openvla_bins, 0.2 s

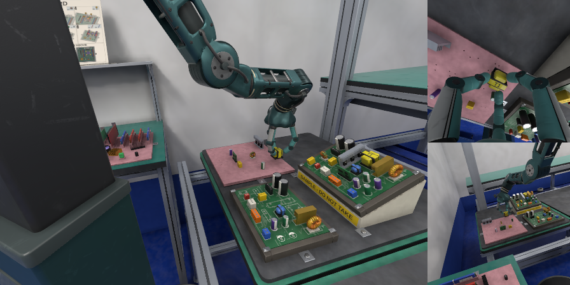R 228 23 714, 6 92 40, 25 37 -89, 36, tips 0 -26 152, 22 13 152, -23 14 152. Base. Camera 334, -6 -91 -40

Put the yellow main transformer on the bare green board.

124 122 90 127 128 128 37 128 128 128 128 128 128 128 128 128 128 128 128
